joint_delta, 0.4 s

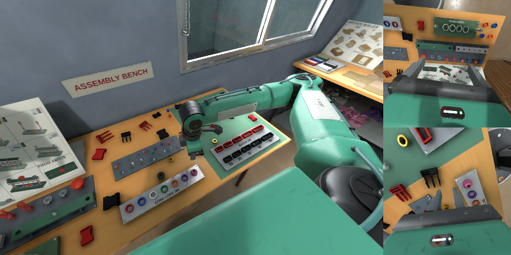R joints 81 48 -93 130 80 -86 6, 420 -171 59, -1 0 -100, -97 24 1, 29. L joints 101 82 -74 127 -71 111 -132, 386 401 286, -1 0 -100, 0 100 0, 110. Torso joints 561. Base. Camera 126 -33 572, 61 -28 -74, -42 -91 0

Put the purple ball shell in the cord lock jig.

R517503500402521513224500 L501500501499501501500500 T498 B500500500
